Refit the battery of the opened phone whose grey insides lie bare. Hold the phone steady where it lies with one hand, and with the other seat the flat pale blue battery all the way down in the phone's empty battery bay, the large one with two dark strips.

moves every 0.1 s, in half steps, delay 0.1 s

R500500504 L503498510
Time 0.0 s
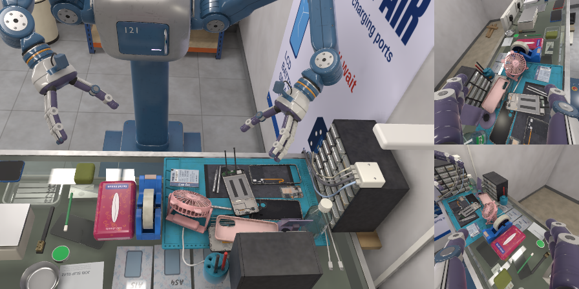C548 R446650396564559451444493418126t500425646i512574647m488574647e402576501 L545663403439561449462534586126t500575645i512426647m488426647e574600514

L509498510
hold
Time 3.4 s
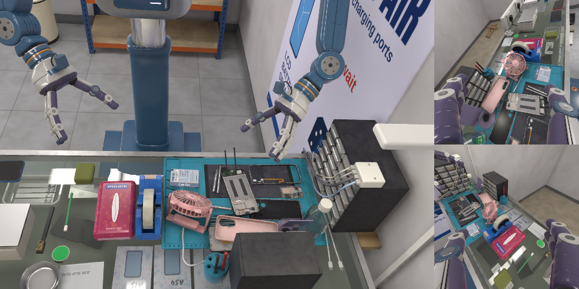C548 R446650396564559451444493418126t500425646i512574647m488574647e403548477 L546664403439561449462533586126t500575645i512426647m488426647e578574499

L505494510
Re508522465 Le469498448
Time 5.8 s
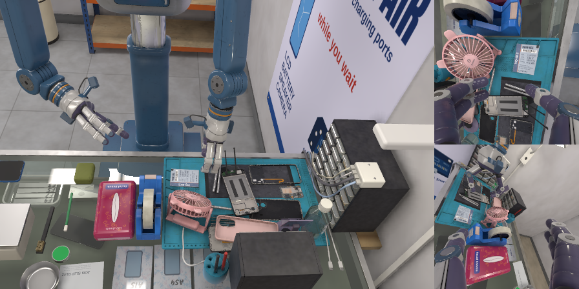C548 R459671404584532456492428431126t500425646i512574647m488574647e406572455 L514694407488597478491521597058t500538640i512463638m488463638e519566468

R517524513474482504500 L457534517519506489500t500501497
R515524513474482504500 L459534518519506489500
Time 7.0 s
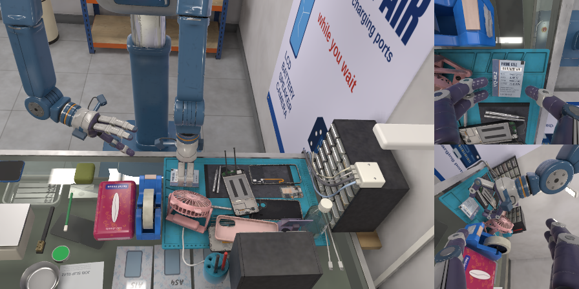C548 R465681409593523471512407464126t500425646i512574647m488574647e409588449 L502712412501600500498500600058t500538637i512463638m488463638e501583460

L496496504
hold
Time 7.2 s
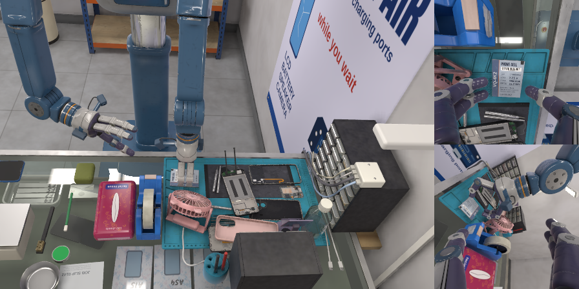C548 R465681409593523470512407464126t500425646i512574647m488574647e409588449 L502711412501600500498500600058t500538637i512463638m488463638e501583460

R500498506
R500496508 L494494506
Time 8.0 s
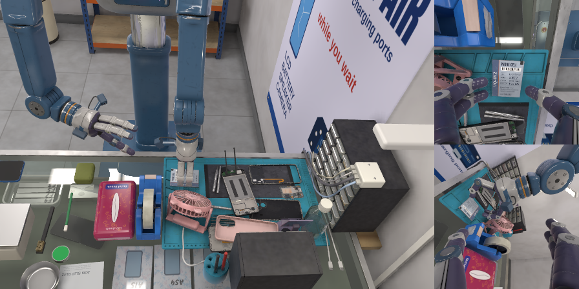C548 R465681409593523470512407464126t500425646i512574647m488574647e409588449 L502712412501600500498500600058t500538637i512463638m488463638e501583460

L496524506
L496522506
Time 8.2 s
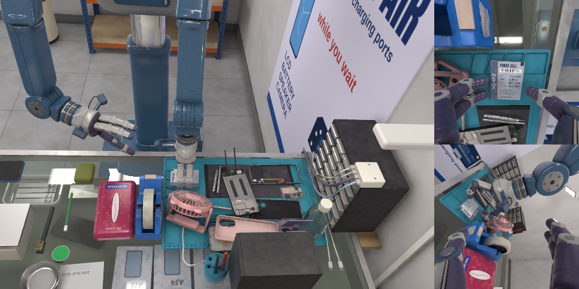C548 R465681409593523470512407464126t500425646i512574647m488574647e409588449 L502715412501600500498500600058t500538637i512463638m488463638e501586460

L496518506
L496510504
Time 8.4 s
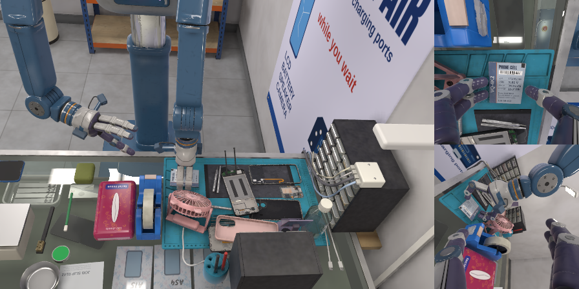C548 R465681409593523470512407464126t500425646i512574647m488574647e409588449 L502717412501600500498500600058t500538637i512463638m488463638e501588459

hold
hold
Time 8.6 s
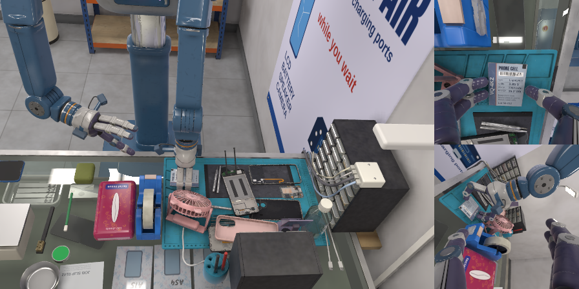C548 R465681409593523470512407464126t500425646i512574647m488574647e409588449 L502718412501600500498500600058t500538637i512463638m488463638e501588459

hold
L498500504500500502500
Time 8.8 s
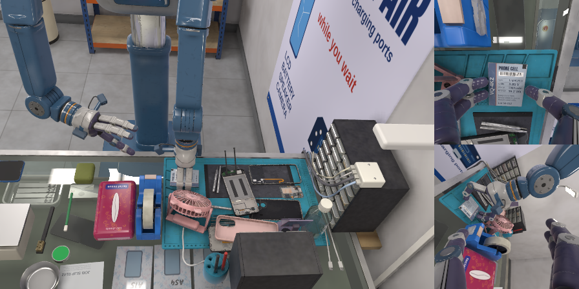C548 R465681409593523470512407464126t500425646i512574647m488574647e409588449 L502718412501600500498500600058t500538637i512463638m488463638e501588459

L498508504
L498510504
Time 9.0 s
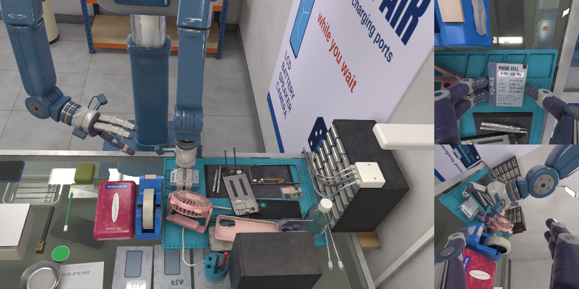C548 R465681409593523470512407464126t500425646i512574647m488574647e409588449 L502718412500600500498500600058t500538637i512463638m488463638e501589459

L496508504
hold
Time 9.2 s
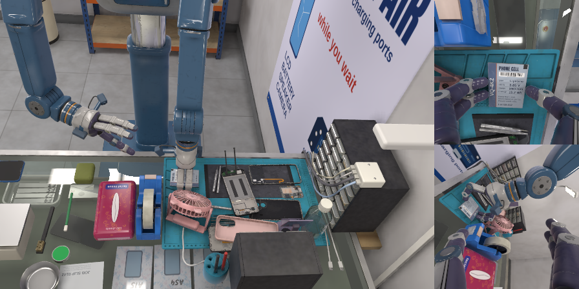C548 R465681409593523470512407464126t500425646i512574647m488574647e409588449 L502719412500600500498500600059t500539636i512463637m488463637e502590458

L496504504
hold
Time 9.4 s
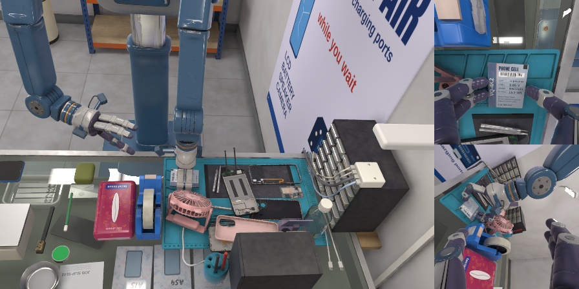C548 R465681409593523470512407464126t500425646i512574647m488574647e409588449 L502719412500600500498500600059t500539636i512463637m488463637e502590458

hold
L496502504t500490494i500510493m500510493
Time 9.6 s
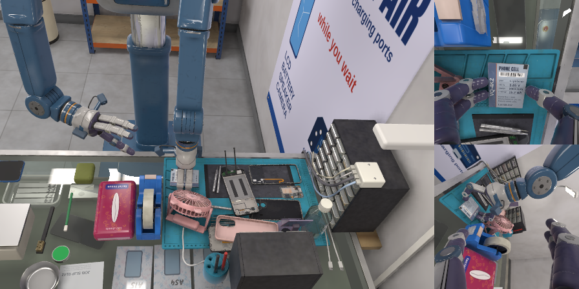C548 R465681409593523470512407464126t500425646i512574647m488574647e409588449 L502719412500600500498500600059t500539636i512463637m488463637e502590458

Lt500494499i500502500m500502500
Lt500497501i500502501m500502501
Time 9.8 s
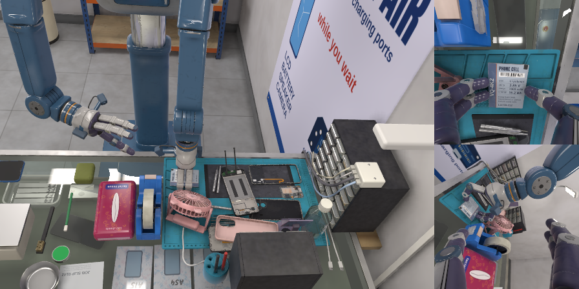C548 R465681409593523470512407464126t500425646i512574647m488574647e409588449 L502719412500600500498500600050t500534633i512467634m488467634e502590458

Lt500498501i500501501m500501501
Li500502499m500502499
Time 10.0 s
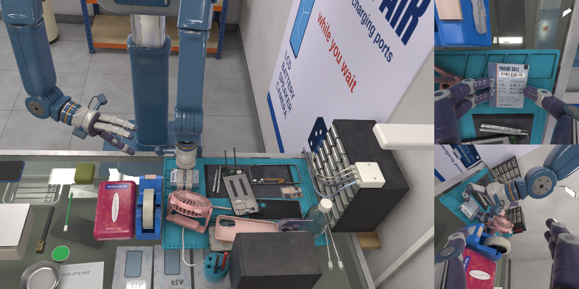C548 R465681409593523470512407464126t500425646i512574647m488574647e409588449 L502719412500600500498500600051t500534635i512467636m488467636e502590458

L496504504t500497499
Lt500496498i500502498
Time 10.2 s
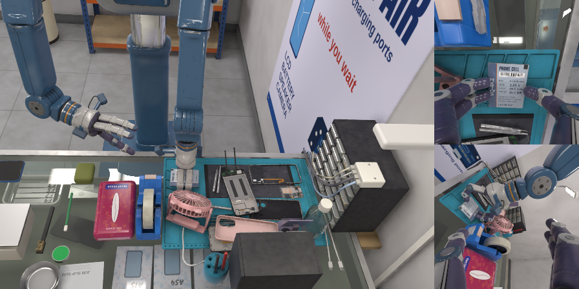C548 R465681409593523470512407464126t500425646i512574647m488574647e409588449 L502719412500600500498500600051t500535634i512467635m488467635e502590458

hold
hold
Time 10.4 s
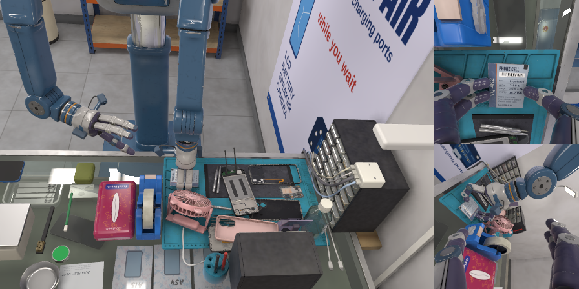C548 R465681409593523470512407464126t500425646i512574647m488574647e409588449 L502719412500600500498500600051t500535634i512467634m488467635e502590458

hold
L498498504t500497499m500502499
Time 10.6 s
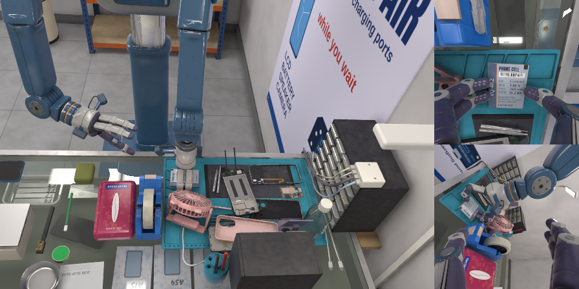C548 R465681409593523470512407464126t500425646i512574647m488574647e409588449 L502719412501600500498500600051t500535634i512467634m488467635e502590458

hold
L496498504
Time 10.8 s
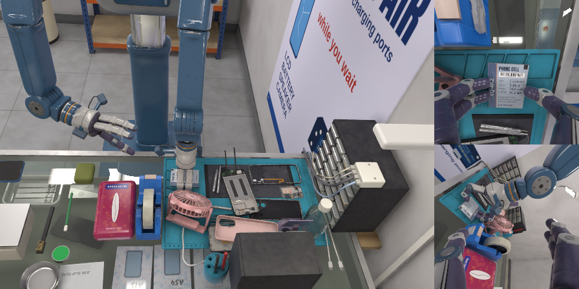C548 R465681409593523470512407464126t500425646i512574647m488574647e409588449 L502719412501600500498500600051t500535634i512467634m488467634e502590458

L496494504
L496492504
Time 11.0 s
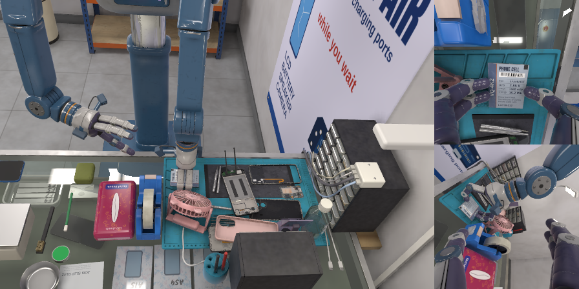C548 R465681409593523470512407464126t500425646i512574647m488574647e409588449 L502719412500600500498500600051t500535634i512467634m488467634e502590458

L496490506
L496488506
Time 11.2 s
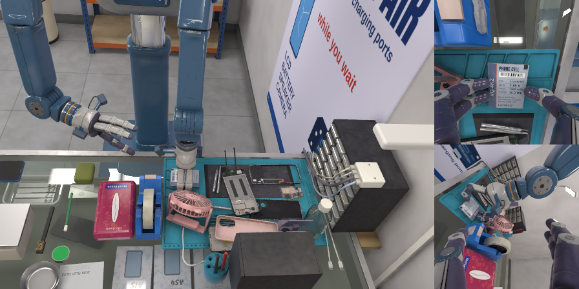C548 R465681409593523470512407464126t500425646i512574647m488574647e409588449 L502718412500600500498500600051t500535634i512467634m488467634e502589458

L496488504
L496490504
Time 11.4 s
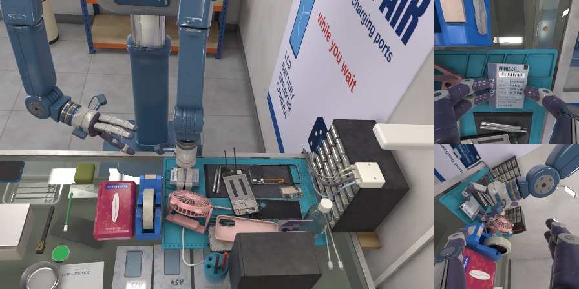C548 R465681409593523470512407464126t500425646i512574647m488574647e409588449 L502717412500600500498500600051t500535634i512467634m488467634e502588459

hold
hold
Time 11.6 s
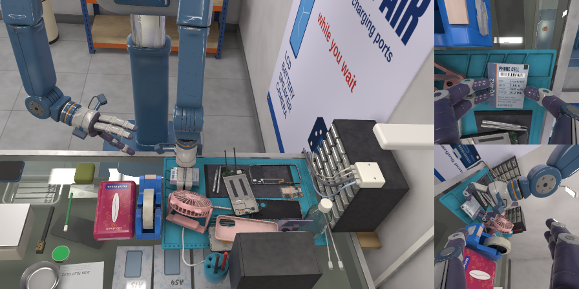C548 R465681409593523470512407464126t500425646i512574647m488574647e409588449 L502717412500600500498500600051t500535634i512467634m488467634e501588459

hold
hold
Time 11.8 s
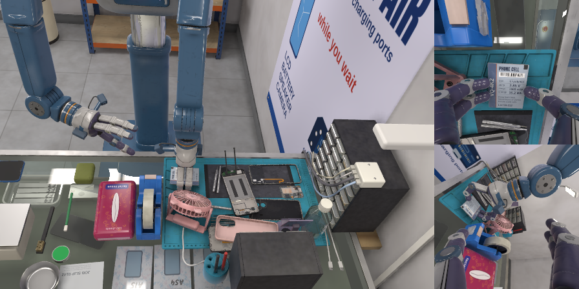C548 R465681409593523470512407464126t500425646i512574647m488574647e409588449 L502717412500600500498500600051t500535634i512467634m488467634e501588459

hold
L498498506
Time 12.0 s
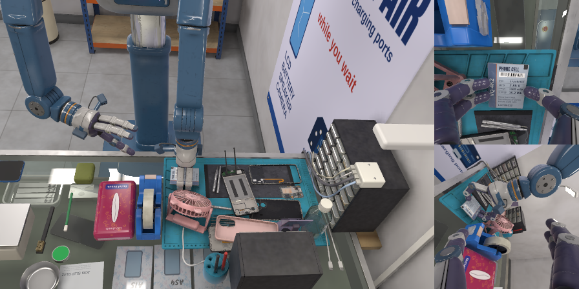C548 R465681409593523470512407464126t500425646i512574647m488574647e409588449 L502717412500600500498500600051t500535634i512467634m488467634e501588459

L498500506
Lt500497499i500501499
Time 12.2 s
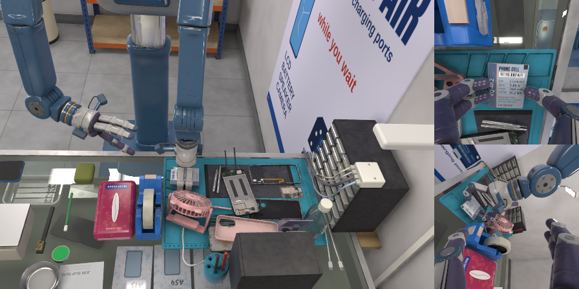C548 R465681409593523470512407464126t500425646i512574647m488574647e409588449 L502717412500600500498500600051t500535634i512467634m488467634e502588459

hold
L496496504
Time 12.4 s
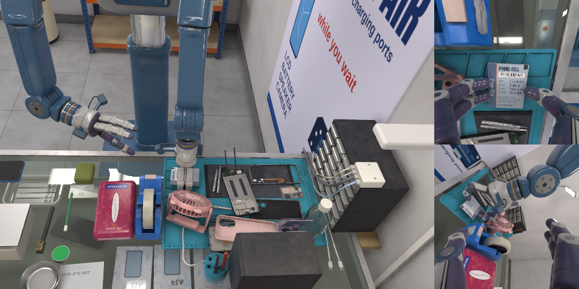C548 R465681409593523470512407464126t500425646i512574647m488574647e409588449 L502717412500600500498500600052t500535633i512467634m488467634e502588459

L496494504m500502499
L496482506
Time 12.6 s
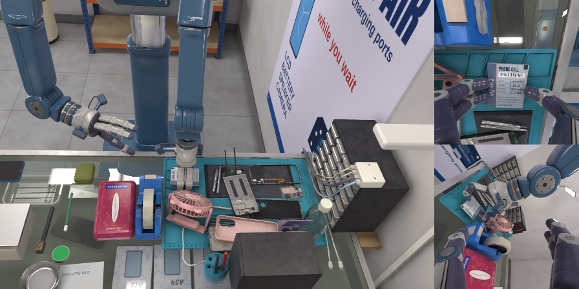C548 R465681409593523470512407464126t500425646i512574647m488574647e409588449 L502717412500600500498500600052t500535633i512466634m488466634e502588459

L499472510500498502500
L500470508500488502500
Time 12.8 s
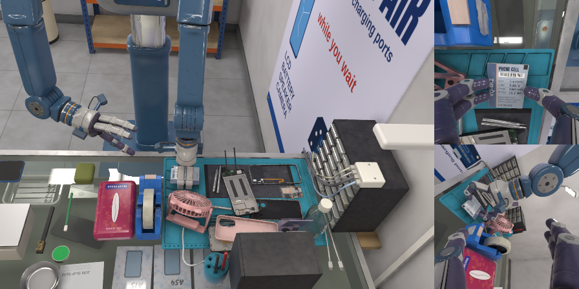C548 R465681409593523470512407464126t500425646i512574647m488574647e409588449 L502715412500600500498500600052t500535633i512466634m488466634e501587459

L504474506500478502500
L506478504500470500500
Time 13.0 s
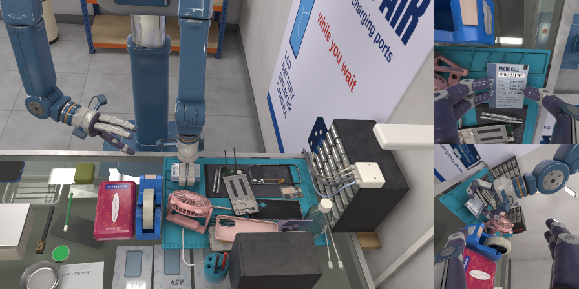C548 R465681409593523470512407464126t500425646i512574647m488574647e409588449 L503712413500600500489500599052t500535633i512466634m488466634e502583460

L508480502500464500500
L508482500500462500500
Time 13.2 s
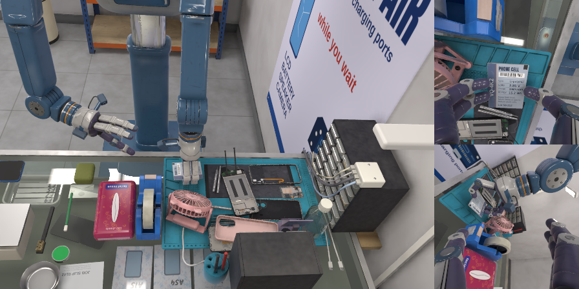C548 R465681409593523470512407464126t500425646i512574647m488574647e409588449 L504710412500600500476500597052t500535633i512466634m488466634e502581461

L510482499500464500500
L512484497500462500500
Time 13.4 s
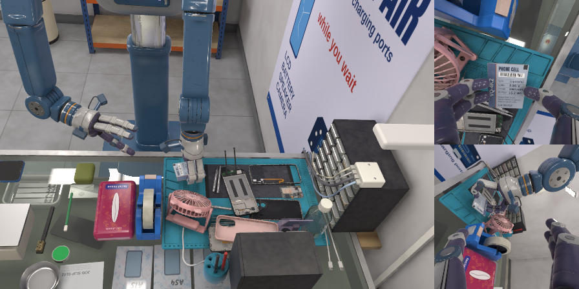C548 R465681409593523470512407464126t500425646i512574647m488574647e409588449 L505709412500600500465500594052t500535633i512466634m488466634e503581461

L514488497500462500500
L516490497500464500500
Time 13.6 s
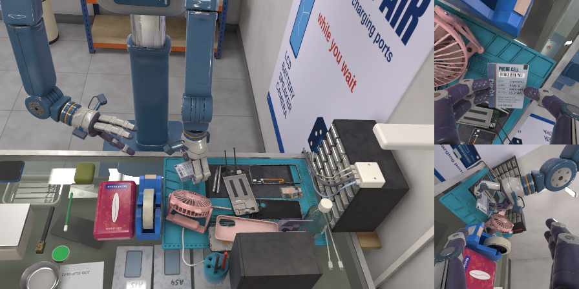C548 R465681409593523470512407464126t500425646i512574647m488574647e409588449 L507707411500600500449500586052t500535633i512466634m488466634e505580461

L518492495500464500500
L520494495500462500500
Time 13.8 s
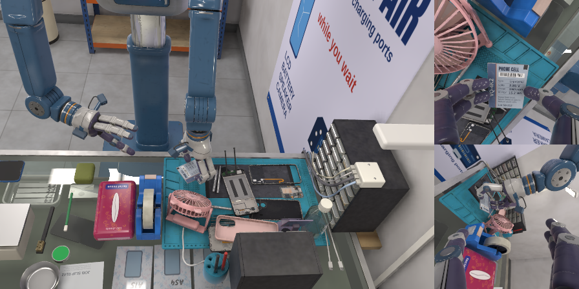C548 R465681409593523470512407464126t500425646i512574647m488574647e409588449 L510706410500600501437500578052t500535633i512466634m488466634e507580461

R502498504 L520494495498464500500
R512500507496498498500 L522496495498464500500
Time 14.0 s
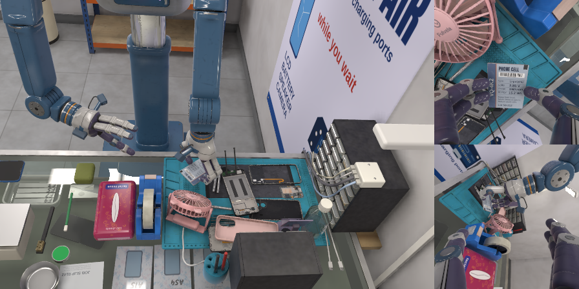C548 R465681409593523470512407464126t500425646i512574647m488574647e409588449 L511706409500600501429500571052t500535633i512466634m488466634e508580461

R527502512494494496500 L522498495500462500500
R543506515492490494500 L524500495500462500500
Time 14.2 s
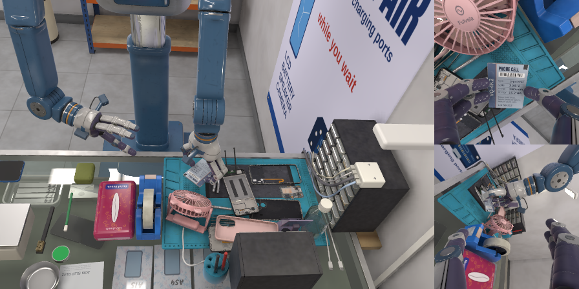C548 R468681410594521472511406467126t500425646i512574647m488574647e412589449 L514706408500600500418500557052t500535633i512466634m488466634e512580460

R555508519490490493500 L524500493500464500500
R569510522485486491500 L526500494500462500500
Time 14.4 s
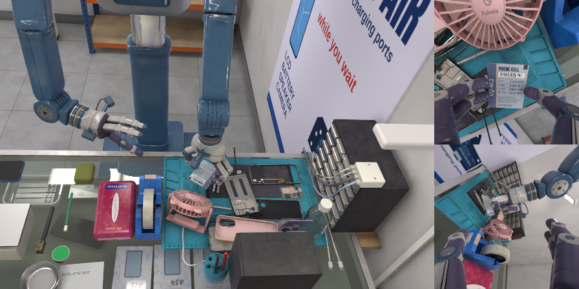C548 R472682411595519474511405469126t500425646i512574647m488574647e414590449 L517706407500600500412500548052t500535633i512466634m488466634e513581460

R578514525483484491500 L526502494498462500500
R580514527481484489500 L526504496498464500500
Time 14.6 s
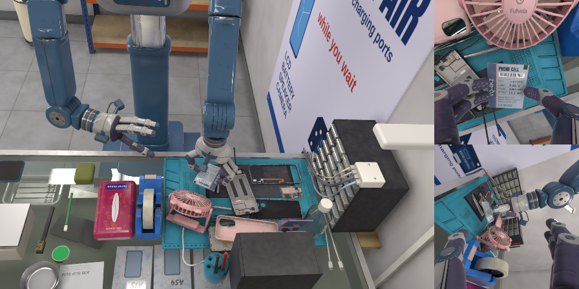C548 R482684413597514480509403477126t500425646i512574647m488574647e424596449 L520707405500600500405500532052t500535633i512466634m488466634e517582459

R582514527481482487500 L526504496500464500500
R576514524483482489500 L526504496500464500500
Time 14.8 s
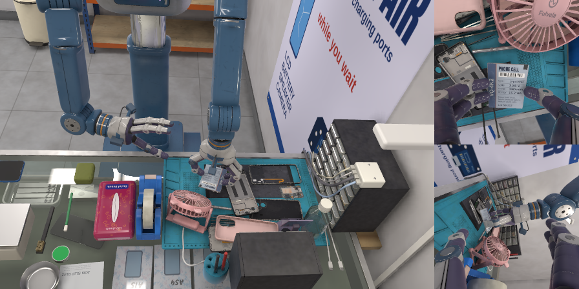C548 R489685415598509484506402483126t500425646i512574647m488574647e427599450 L522707405500600500402500521052t500535633i512466634m488466634e518583459

R573514522483484489500 L526508498500462498500
R571514522483484489500 L528508500500462498500
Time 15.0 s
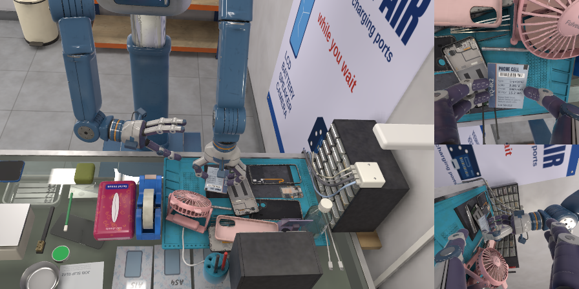C548 R500688418600503492502400491126t500425646i512574647m488574647e434608452 L526709404500600501400500503052t500535633i512466634m488466634e522585459

R567514518483484489500 L528508502500464500500
R561512516483484491500 L528508504500464500500
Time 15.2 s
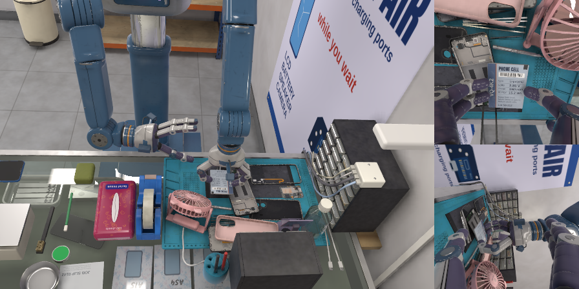C548 R506689419600500497499400496126t500425646i512574647m488574647e436611452 L529709403500600501400500493052t500535633i512466634m488466634e523586458

R553510513485486491500 L530512506500468498500
R545506509488488493500 L541518512500480498500
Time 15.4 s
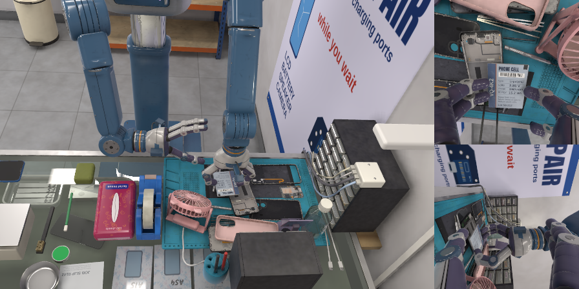C548 R513690420600496503496400502126t500425646i512574647m488574647e438617454 L532711403500600501402500479052t500535633i512466634m488466634e526587458

R537504508488490493500 L547520517
R530502506490490495500 L539518518
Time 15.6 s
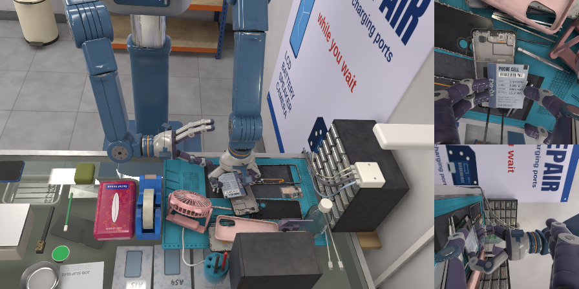C548 R518692420599493509492401508126t500425646i512574647m488574647e439625456 L538714405500600501404500473052t500535633i512466634m488466634e531590458

R524502507492492494500 L525512517
R518498507 L511502511
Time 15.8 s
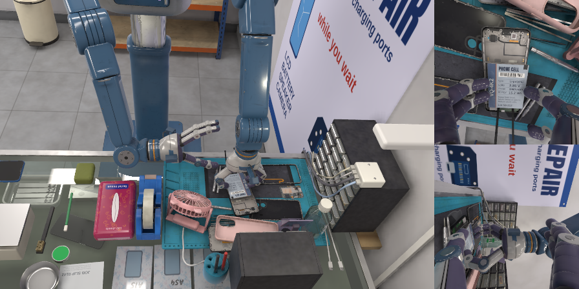C548 R521692420599492512490401510126t500425646i512574647m488574647e439628456 L540715406500600501404500473052t500535633i512466634m488466634e532590458

R511496509
R507494510500500500500
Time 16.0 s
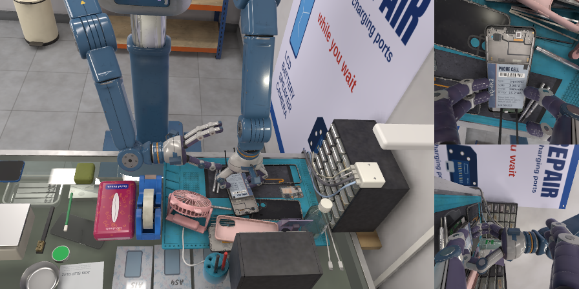C548 R523693420599491513489401511126t500425646i512574647m488574647e440632458 L541716406500600501404500474052t500535633i512466634m488466634e533591459

R505492510
hold
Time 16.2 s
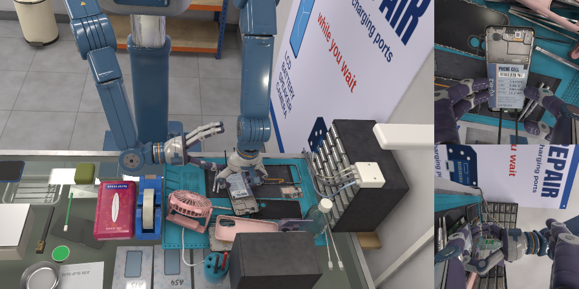C548 R524693420599491513489401511126t500425646i512574647m488574647e440633458 L541716406500600501404500474052t500535633i512466634m488466634e533591459

R499492512
hold
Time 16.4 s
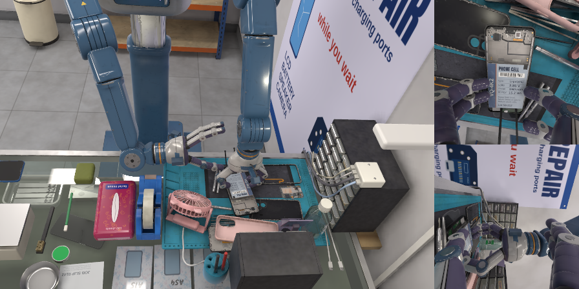C548 R524693420599491513490401511126t500425646i512574647m488574647e440633458 L541716406500600501404500474052t500535633i512466634m488466634e533591459

hold
hold
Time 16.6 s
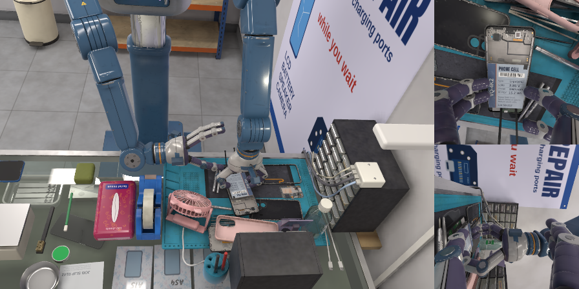C548 R524694420599491513490401511126t500425646i512574647m488574647e440633458 L541716406500600501404500474052t500535633i512466634m488466634e533591459

hold
hold
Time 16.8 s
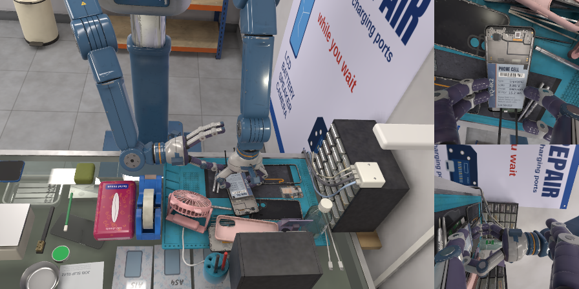C548 R524694420599491513490401511126t500425646i512574647m488574647e440633458 L541716406500600501404500474052t500535633i512466634m488466634e533591459

L502498504
hold
